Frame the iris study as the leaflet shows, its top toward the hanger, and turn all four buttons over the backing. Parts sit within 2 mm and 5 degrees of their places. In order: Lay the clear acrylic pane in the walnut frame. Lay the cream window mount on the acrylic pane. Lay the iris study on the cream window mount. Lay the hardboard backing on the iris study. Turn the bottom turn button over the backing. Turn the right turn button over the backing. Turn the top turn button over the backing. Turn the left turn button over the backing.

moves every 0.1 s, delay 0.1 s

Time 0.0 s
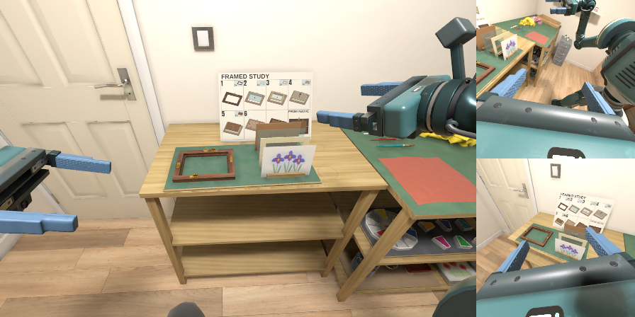C539 R548540343454531583582479553110e614583274 L448556300594530513517489402110e384590239 E487538

hold
B503501496
B510504486
B520508471
B530512457
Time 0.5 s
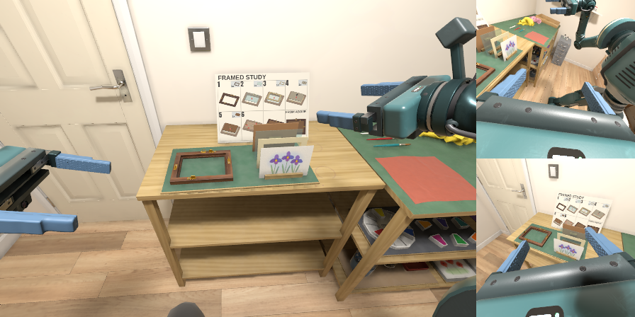C539 R548540343454531583582479553110e614583275 L447556301594530513517489402110e384590237 E487538

B538515445
B545517436
B549518430
B553519425
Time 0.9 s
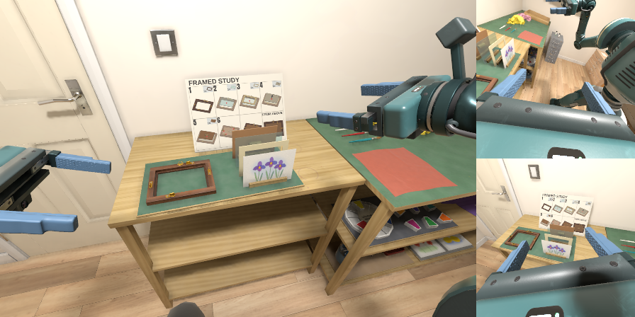C539 R548540343454531583582479553110e614583275 L448556301594530513517489402110e385590234 E487538

B553519424
B551518427
B546517434
B540515443
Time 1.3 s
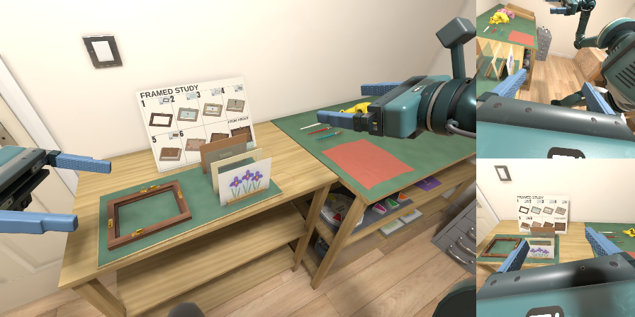C539 R548540343454531583582479553110e614583275 L448556300594530513517489402110e385590233 E487538

B532512454
B523509466
B513505480
hold
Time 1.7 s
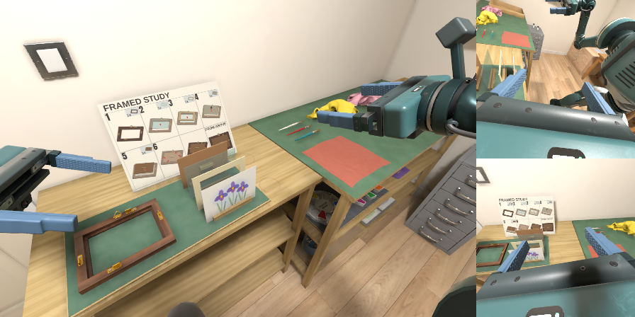C539 R548541343454531583582479553110e614583274 L448556300594530513517489402110e385590237 E487538

hold
hold
hold
hold
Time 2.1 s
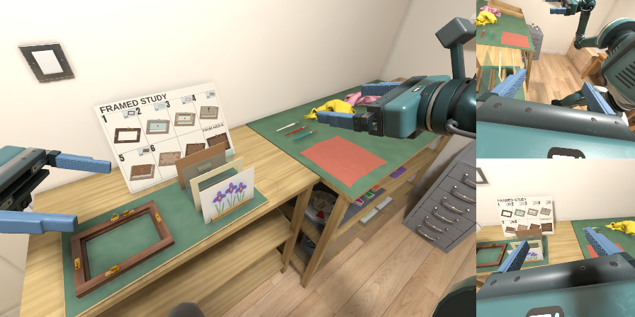C539 R548540343454531583582479553110e614583275 L448556300594530513517489402110e384590239 E487538

hold
hold
E506503
E526513
E556528
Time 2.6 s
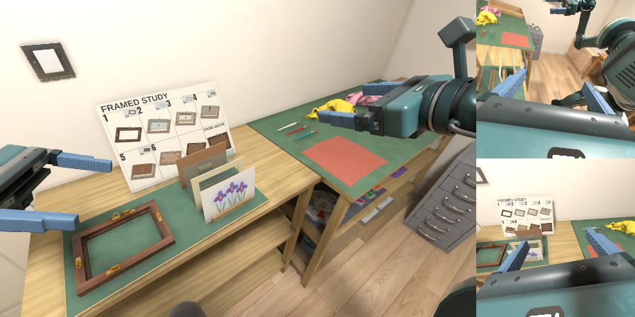C539 R550540342455531584583479552110e614583273 L448556301595530512516489402110e384590240 E488539

E582541
E590545
E575537
hold
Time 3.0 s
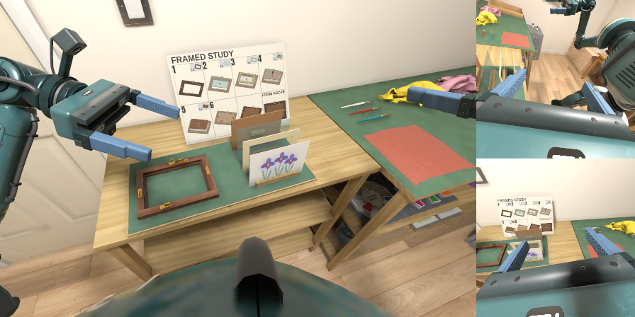C548 R583537322484531594595479523110e623579236 L474553315593530481484489402110e394587277 E507548

hold
hold
hold
hold
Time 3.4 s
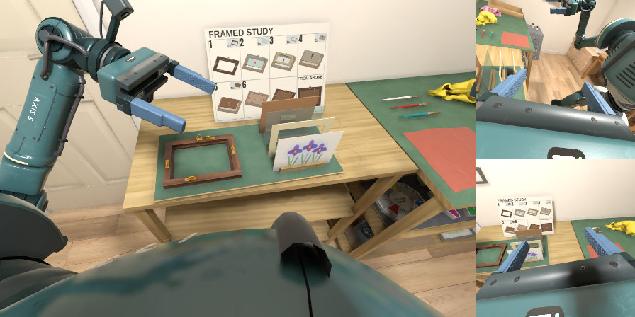C552 R593536313495531595597479512110e623578223 L484552318591530471473489404110e400586290 E513551

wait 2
L506510510501497502460
L512520522502494504460
L518529531502492506460
L520533535503491506460
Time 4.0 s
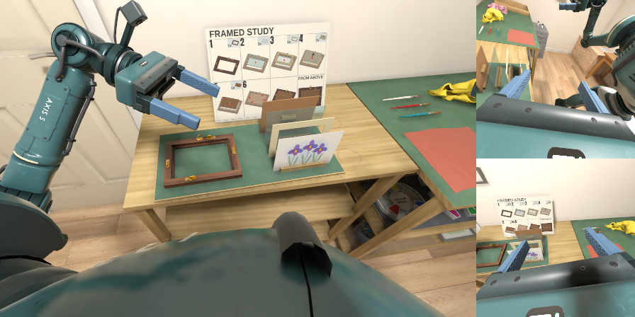C552 R593536313495531595597479512110e623578223 L487557324591534477479490403090e401586290 E513551

L520534535503491507460
L520533535503490507460
L520533536503490507462
L520535537503490507500
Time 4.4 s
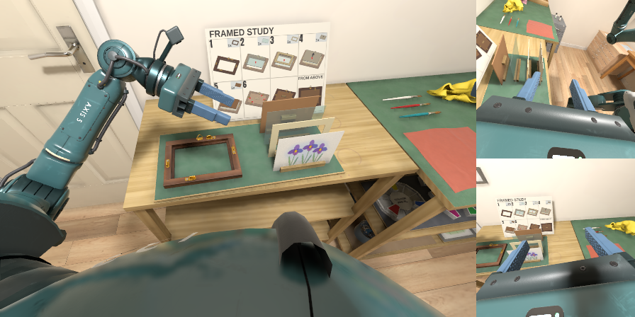C552 R593536313495531595597479512110e623578223 L496571339590543490493492401054e406587294 E513551

L520535538503490507500
L520534537504490507500
L520533536504490507500e523505509
L520532534503490506500
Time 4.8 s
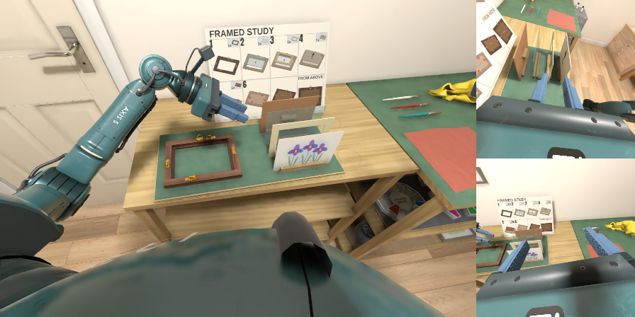C552 R593536313495531595597479512110e623578223 L504586355585552504507496400030e414588298 E513551

L521529527502492505500
L522525520502495503500
L519518512501497502500
L515512506
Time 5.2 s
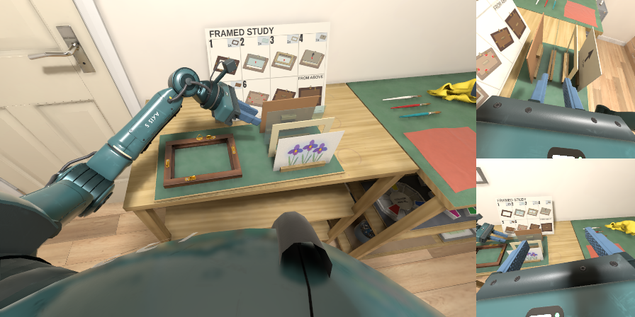C552 R593536313495531595597479512110e623578223 L513598366581557513516500401030e424590302 E513551

L509506502
L505503500
L502501500
hold
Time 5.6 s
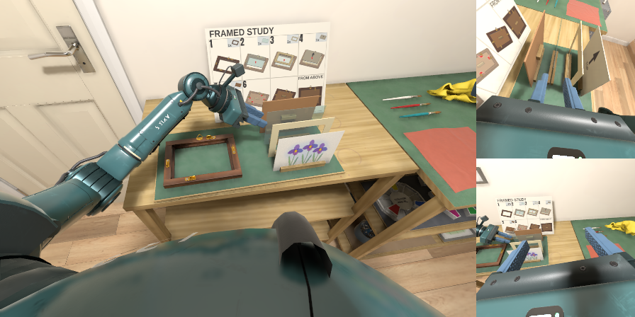C552 R593536313495531595597479512110e623578223 L516600367581558514517500402030e428590302 E513551

hold
hold
L504504502
L508508504
L511510504
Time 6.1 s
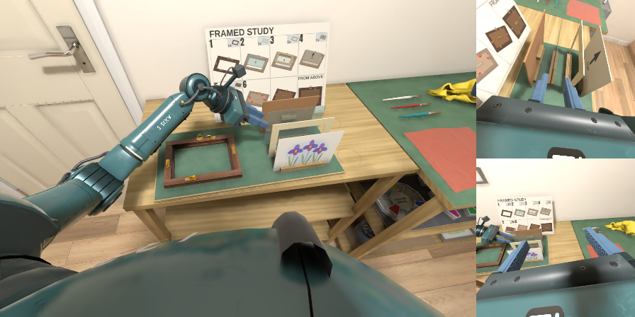C552 R593536313495531595597479512110e623578223 L518601367581557514518500402030e428591303 E513551

L513511504
L512509503
L509507502
hold
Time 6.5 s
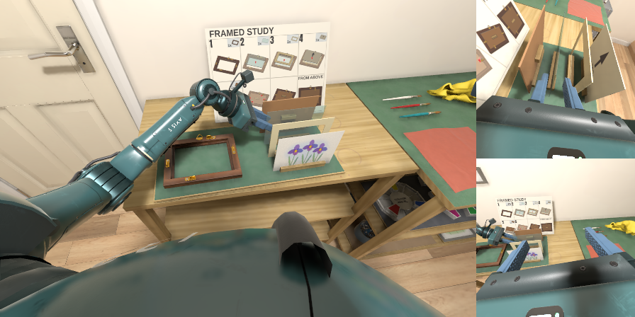C552 R593536313495531595597479512110e623578223 L523605369581557514517500402030e433591303 E513551

hold
hold
L500500500
L501500500500500500470
hold
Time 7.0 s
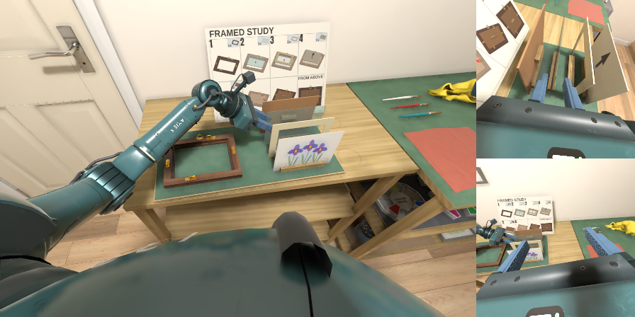C552 R593536313495531595597479512110e623578223 L523606369581557514518500402029e434591303 E513551

L500500500
hold
hold
hold
